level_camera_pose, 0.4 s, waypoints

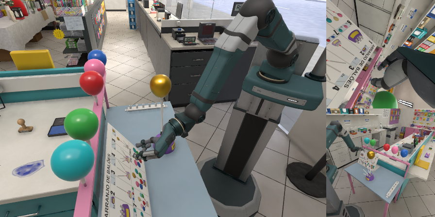R -73 479 396, -92 38 9, -10 0 -100, 16, tips 15 25 125, 16 68 126, 6 43 74. Base. Camera 673, 2 60 80, 100 -3 0
R482620349408538509490500400016t500500500i500500500m500500500 B500500500

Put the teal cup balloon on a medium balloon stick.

R456618321409542506493500400016i499499500
